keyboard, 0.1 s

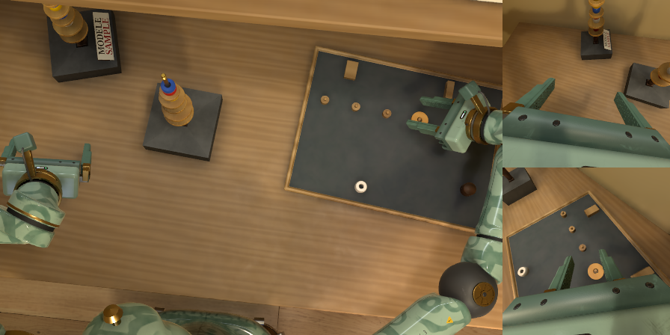R 343 1074 322, -60 70 37, 53 0 85, 47. L -349 936 215, -17 73 66, 97 24 -1, 110. Base. Camera 1154, 0 98 19, 100 0 0

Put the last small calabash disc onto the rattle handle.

R> d3 f9
